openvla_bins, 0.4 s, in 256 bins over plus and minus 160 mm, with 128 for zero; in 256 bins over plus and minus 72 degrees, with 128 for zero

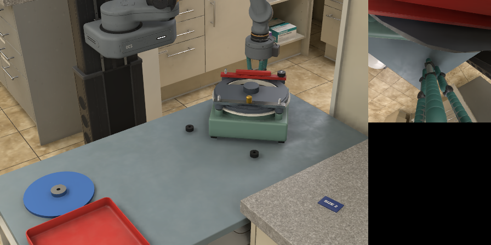R 270 -127 2029, 3 85 53, -79 34 -51, 26. Base. Camera 993, -3 -85 -53

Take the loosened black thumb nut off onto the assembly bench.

128 128 129 128 128 128 76 128 128 128
